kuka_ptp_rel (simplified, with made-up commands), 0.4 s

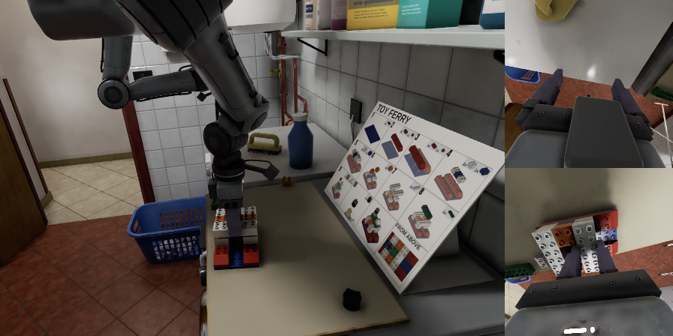R joints 55 61 -110 118 -49 -36 -35, 242 -283 76, -1 0 -100, -16 -99 0, 30. L joints -24 0 2 124 2 -100 -4, 294 260 137, 0 0 -100, 0 -100 0, 94. Torso joints 642. Base. Camera 205 -878 474, 13 91 -40, 98 -17 -7

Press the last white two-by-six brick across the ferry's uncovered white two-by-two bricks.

R: PTP_REL {A1 -1.41, A2 -1.19, A3 -0.28, A4 -2.23, A5 2.18, A6 -0.03, A7 -1.56}
R: GRIP(0.0)
L: PTP_REL {A1 -0.01, A2 -0.01, A3 0.18, A4 0.14, A5 0.00, A6 -0.14, A7 -0.16}
